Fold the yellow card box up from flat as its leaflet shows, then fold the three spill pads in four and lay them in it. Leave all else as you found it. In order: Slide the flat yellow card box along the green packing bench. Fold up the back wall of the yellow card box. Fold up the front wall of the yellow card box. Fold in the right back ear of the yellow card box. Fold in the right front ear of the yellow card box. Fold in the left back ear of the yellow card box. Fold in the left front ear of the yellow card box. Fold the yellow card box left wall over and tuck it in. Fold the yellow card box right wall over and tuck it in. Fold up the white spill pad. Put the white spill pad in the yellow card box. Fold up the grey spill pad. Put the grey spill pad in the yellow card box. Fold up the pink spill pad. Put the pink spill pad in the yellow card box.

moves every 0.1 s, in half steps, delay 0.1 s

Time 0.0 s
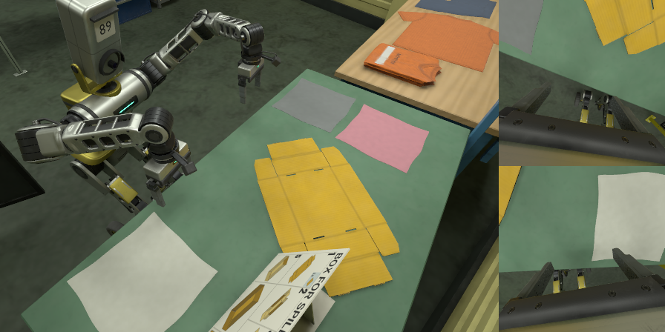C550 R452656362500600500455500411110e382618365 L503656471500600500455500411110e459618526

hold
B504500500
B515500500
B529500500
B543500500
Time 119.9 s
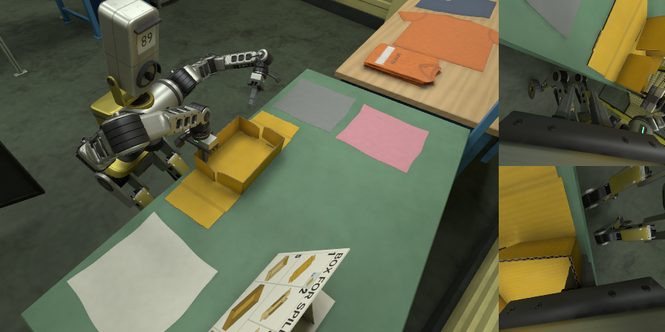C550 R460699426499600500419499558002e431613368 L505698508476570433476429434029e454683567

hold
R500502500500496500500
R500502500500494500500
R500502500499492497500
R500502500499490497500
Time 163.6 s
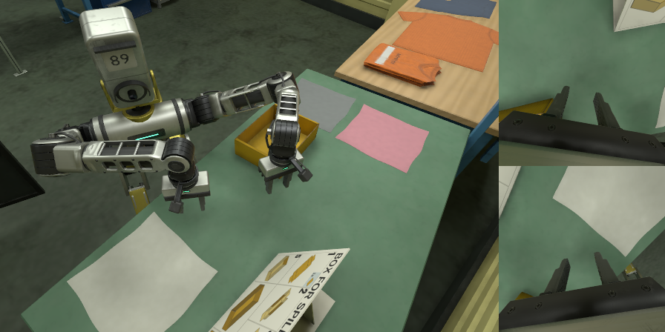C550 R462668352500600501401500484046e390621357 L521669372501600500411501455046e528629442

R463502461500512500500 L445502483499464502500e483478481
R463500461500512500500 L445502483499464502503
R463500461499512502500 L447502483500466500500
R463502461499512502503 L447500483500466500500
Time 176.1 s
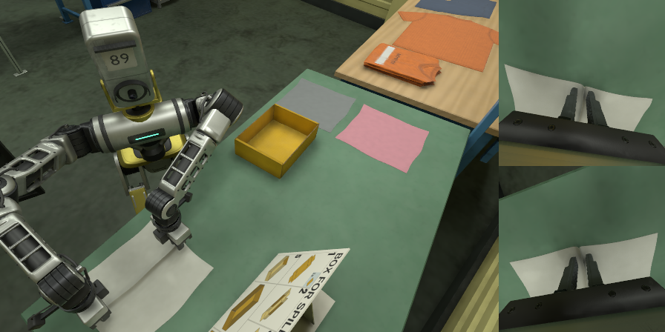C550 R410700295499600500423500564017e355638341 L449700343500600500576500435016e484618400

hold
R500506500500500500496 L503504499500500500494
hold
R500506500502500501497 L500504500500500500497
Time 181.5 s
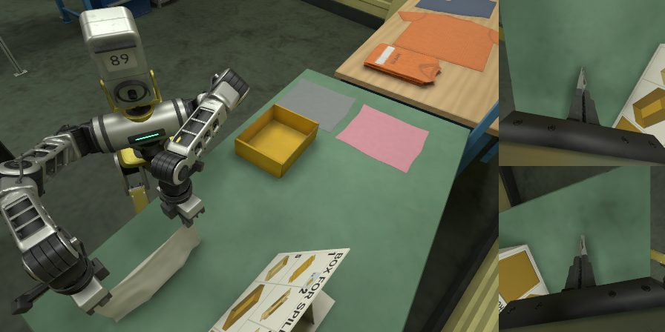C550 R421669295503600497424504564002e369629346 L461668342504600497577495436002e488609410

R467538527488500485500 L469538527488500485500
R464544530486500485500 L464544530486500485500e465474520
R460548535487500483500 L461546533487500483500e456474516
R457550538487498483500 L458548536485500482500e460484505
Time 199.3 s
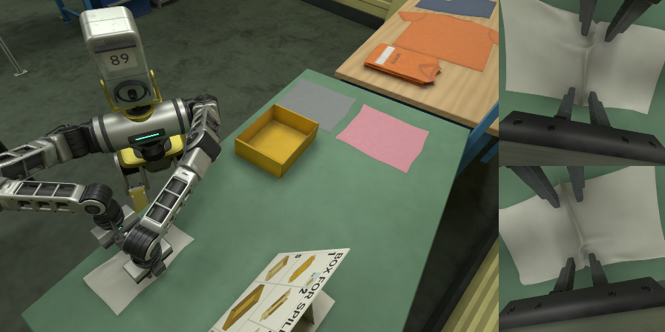C550 R416700340513599489436500423026e338636346 L436700323487599510564501577026e469641384

hold
R499508497502500501495 L500510500502500501492
hold
R498506499499500502497
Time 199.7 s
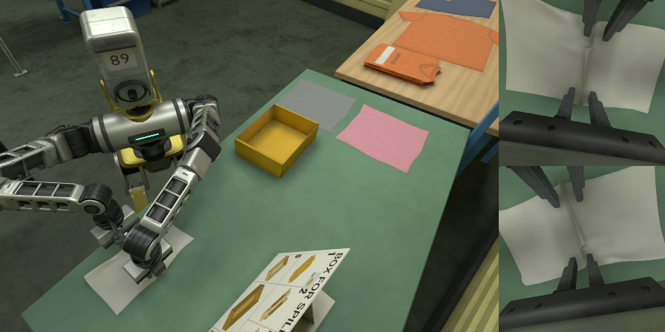C550 R416700340514598489436501423019e337636346 L436700323487599510564501577021e469641384

R498506499499500502500
R498506499499500502494 L498510499501500498492
hold
R498508499502500501494 L497508501502500501495
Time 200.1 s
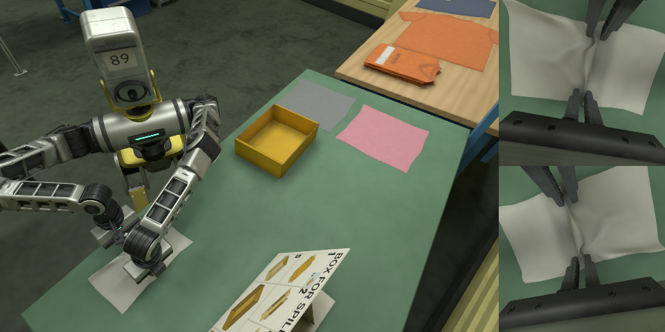C550 R416700340514598489436500423011e337636346 L436700323487599510564500577011e469642384

R498508499502500501494 L499508502502500501495
L500510500
hold
R498506499
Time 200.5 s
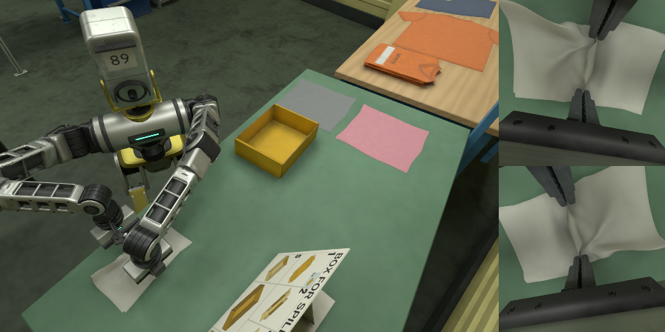C550 R416700340514598489436501423003e337636346 L436700323487599511564500577003e468642384

hold
R500508500
hold
L500508500
hold
hold
L500510500
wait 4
L500508500
hold
R498506499
L500510500
R500508500
hold
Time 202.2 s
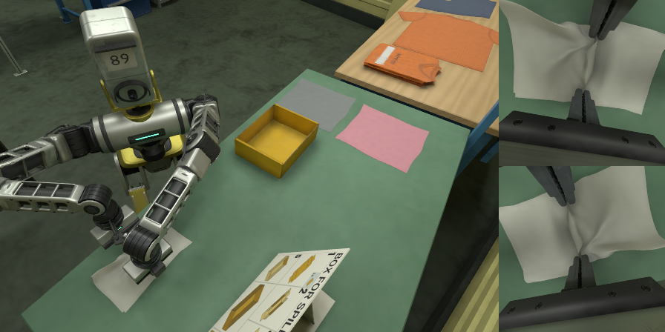C550 R416700340514599489436501423003e337636346 L436700323487599511564500577003e468642384

L500508500
hold
R498506499
L500510500
hold
R500508500
hold
L500508500
hold
R498506499
L500510500
hold
hold
L500508500
hold
R500508500
L500510500
hold
R498506499
hold
hold
L500508500
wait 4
L500510500
hold
hold
hold
R500504500499500502500 L500506500
L500502500502502501500
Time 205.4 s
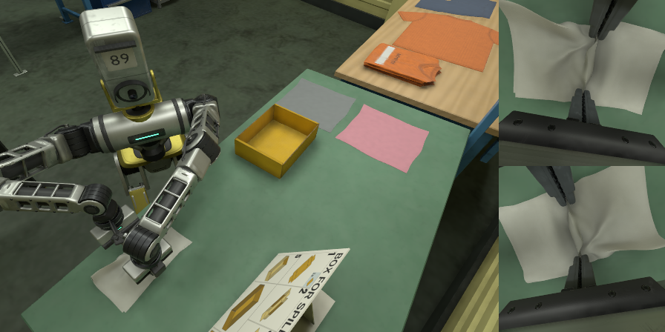C550 R416700340514599489436501423003e337636346 L436700323487599511564500577003e468642384

R498502499
hold
hold
hold
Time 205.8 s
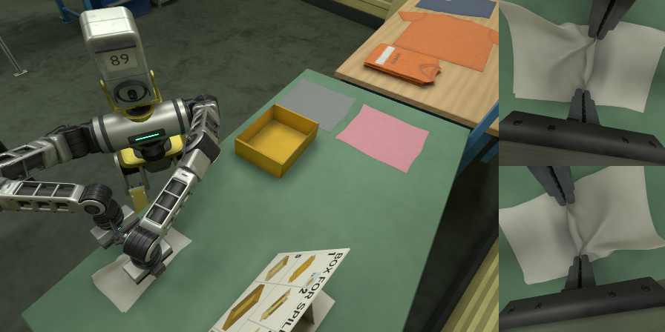C550 R416700339513599489436500423002e337636346 L436700323487598511564500576003e468642384

hold
R500498500 L500498500
R500490500 L500490500
R502474501 L502474501
R503458503 L502460501
R504446506 L505446504
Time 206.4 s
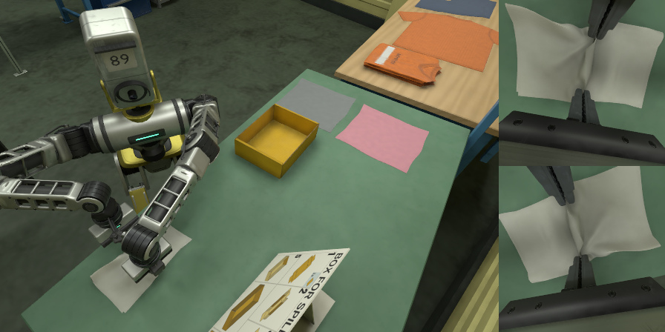C550 R416696340513599489436500423002e337635346 L436696323487598512565500576003e468641384

R507440509 L507438509
R512434515 L512432515
R516432521e516464514 L517432519
R522432527e524460515 L522434527
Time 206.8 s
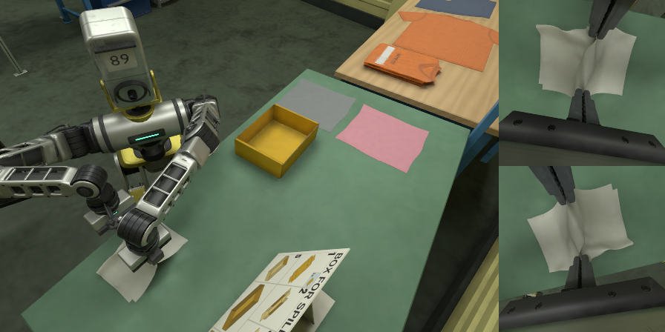C550 R418683342513599489436500423002e338630348 L438682325487598511564500577003e468635387

R528434533e531460513 L528434533
R535440540e536462513 L534438542
R537446545 L539444546
R540454548 L540454548
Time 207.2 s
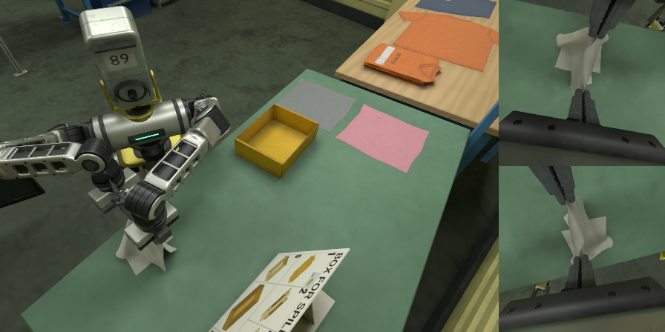C550 R424669350513599489436500423002e345622351 L445669333487598511564500577003e476625392

R542460549 L540460548
R541470546 L539470546
R536480542 L536478542
R528488533 L528488533
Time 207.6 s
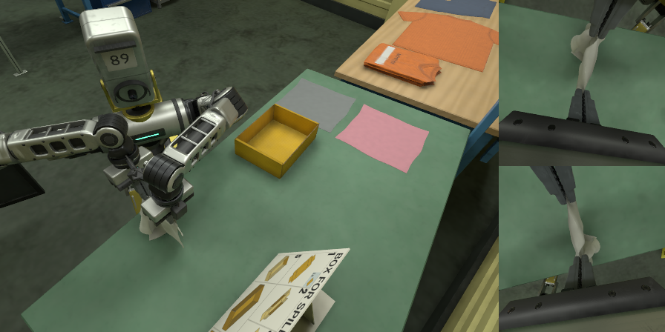C550 R433661360513599489436500423002e354616354 L453661343487598511564500576003e487618401

R521494524e521484514 L519494524
R511498512e509490510 L511498512
hold
hold
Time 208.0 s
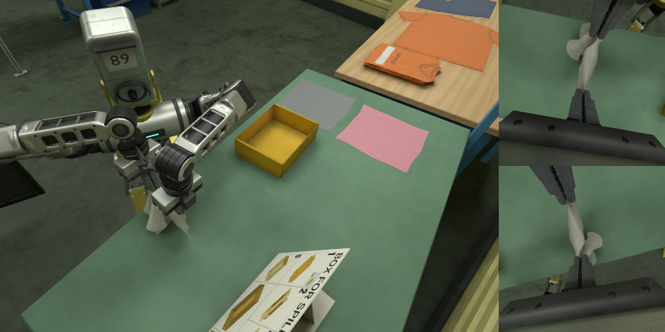C550 R437660364513599489436500423002e359613356 L457660347487598511564500576003e492615406

hold
hold
hold
hold
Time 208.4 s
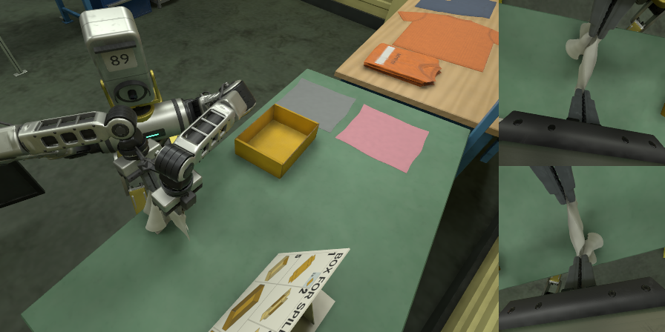C550 R437660364513599489436500423002e359613356 L457660347487598512564500576003e492615406

hold
hold
hold
hold
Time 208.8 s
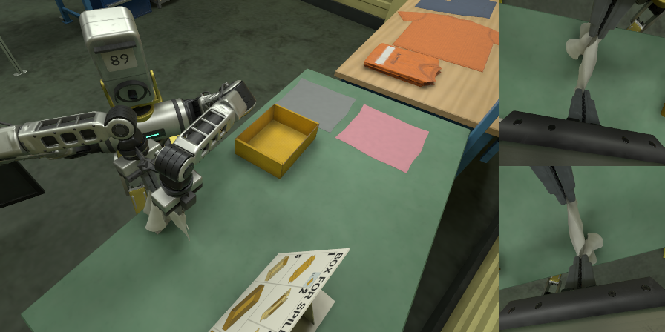C550 R437660364513599489436500423002e359613356 L457660347487598512564500576003e492616406

R508512503 L507512505
R516524508 L516524508
R524532511497500501500 L525532509497500503500e531502520
R526536509 L528536510492498506500
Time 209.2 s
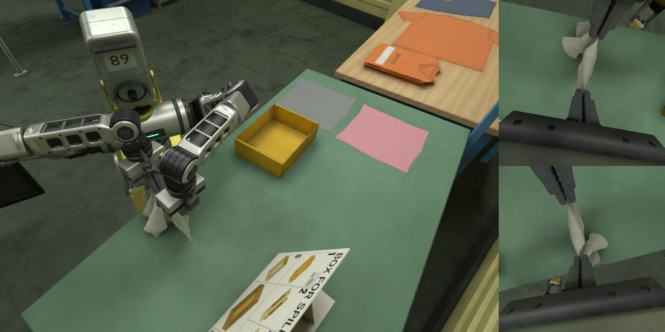C550 R439663365513599489436500423002e361613356 L459663348486598511564500576003e494616407

R531540513497500501500 L533538514488498509500
R537542515497500503500 L537542515490498509500
R541544521497500503500 L542544519490498509500
R545546522495502502500 L545546522488496509500
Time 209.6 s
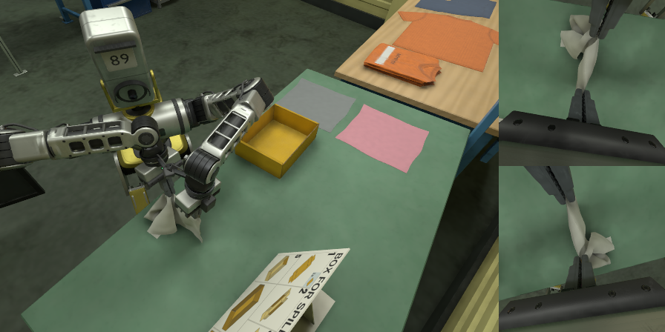C550 R446672368511599487436497423002e369614356 L466672351480598504563509577003e505618414

R548550526495502502500e566504517 L549550528488496511500
R551554529497500503500e571506521 L551554529487496512500
R551552531497500503500 L553552531485498512500
R550552533495502502500 L551550531485498512500
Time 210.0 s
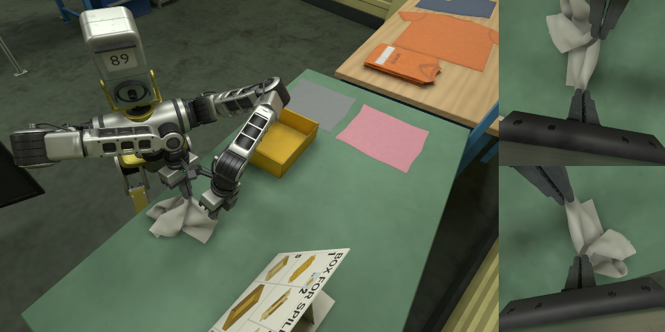C550 R457683374508598484435493424002e383615359 L477683357472596494560522577003e518624425

R548550532495502502500 L548548532488498511500
R542546530497500503500 L545546529488496509500
R536540525497500501500 L537542526491498507500
R529534521497500501500 L529534521494498506500
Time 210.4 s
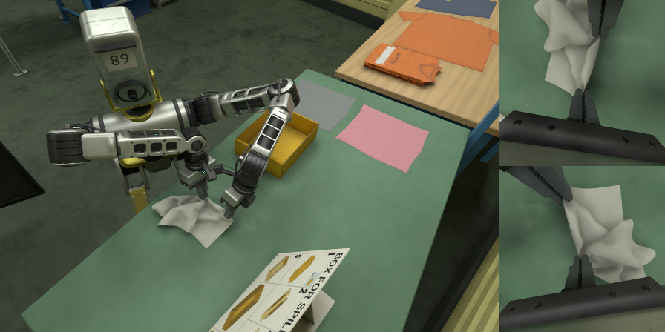C550 R466693380506598481435489425002e398619364 L487693363466593484556534576003e529633438

R521524514 L521524514
R514516509500500500513 L513516511497500501513
R508506507 L508506507497500501500e502500513
R504498506500500500513 L507498505499500502510e499496508
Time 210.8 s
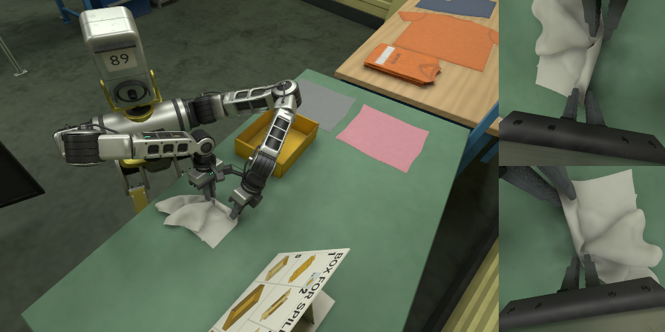C550 R470698383505598480435488425015e404622367 L491698366463591482555537575016e532639444

R506490508 L506490506500500500500
R509486512500500500506 L509486510501500498506
R511472512501500498500 L510472514506500496500
R511458512503500497508 L509458512509502493508
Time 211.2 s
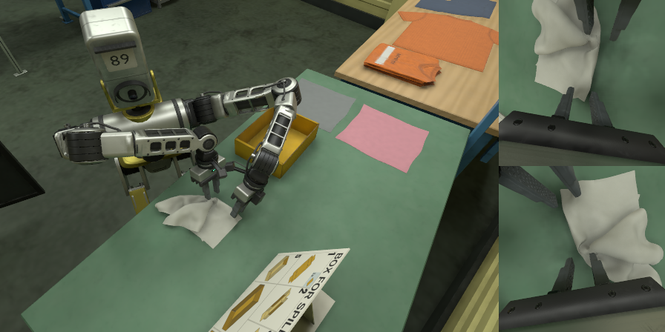C550 R472696385505598480435488425030e406622368 L493695368464591482555537575030e532638447

R506438508505498498500e487478508 L506438506515504488500
R505426504506498496508 L503426503519504483508
R501418498506498494500 L498416499521504482500
R496416494506500494504 L495416496523506483504
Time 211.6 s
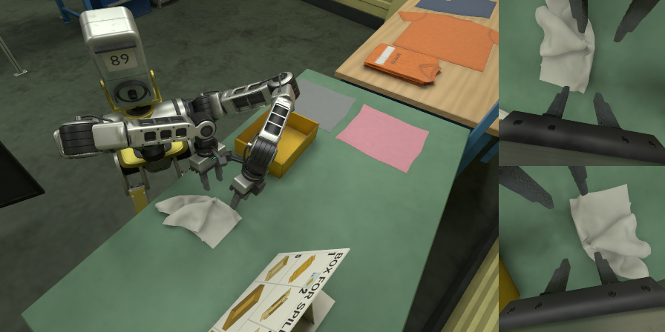C550 R473682387508598484435493424046e403618370 L494681369473596493560522577046e529631444

R493426491506500496500 L493428491521506484500
R493444491506498496500 L491444490518504485500
R496470494 L496470494510502491500
L499490497
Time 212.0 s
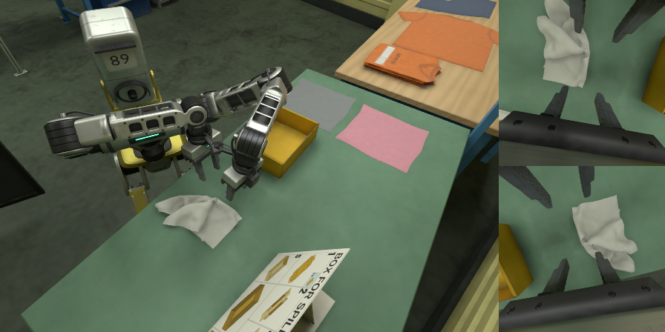C550 R472668385512599488436498423050e398615368 L492667368484598508564504577050e520621434

hold
hold
R478502484502514501500 L491508484501500498500
R456504469504528501500e460488482 L483516469499498496497e481492470
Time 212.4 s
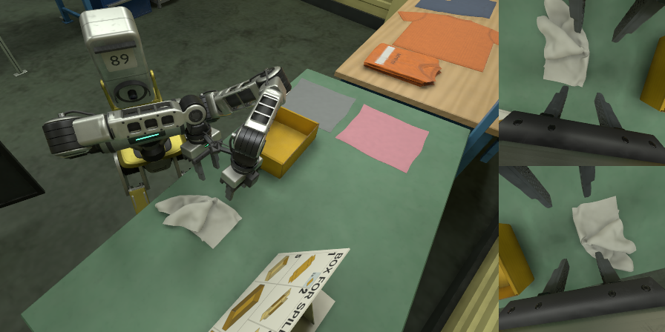C550 R472667385512599488435498424050e397615368 L492667368484598508564504577050e519620433

R446508460504532501500e450488478 L478520460498498495500e478492467
R449512465504532501497e454492480 L479522463498498495500
R454516467506532502500e461496480 L482526466498498495500
R456518468506532502500 L482526466498498495500
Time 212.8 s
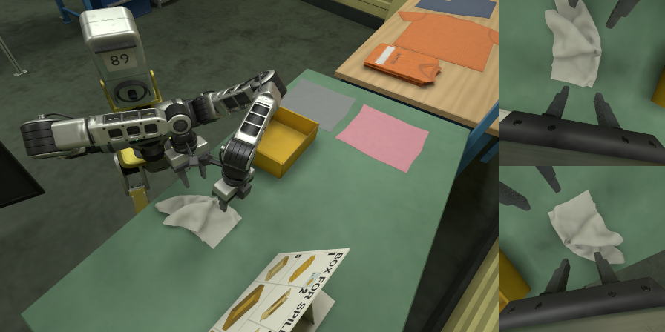C550 R461669377508599489419500441047e388613364 L488671360488599507563502578047e515619426

R459522471506532502500 L482528468498500495500
R463526472505534504500 L482530468498500495497
R465528473505534504500 L483532471498498495497
R469530474504532501497 L483536475498498495500
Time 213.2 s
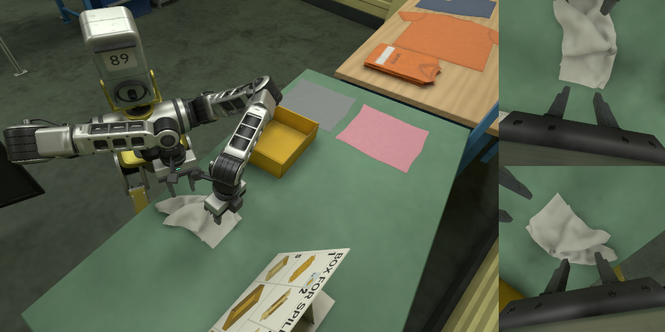C550 R452674371504600491407500463047e381613360 L484677353491599506563501578044e512620419

R471532475504532501500 L485538478498498495500
R474532476504532501500 L486540480498498495500
R479534476506532502500 L489540483496498494500
R482538479506532502500e490508492 L488542485496500494497
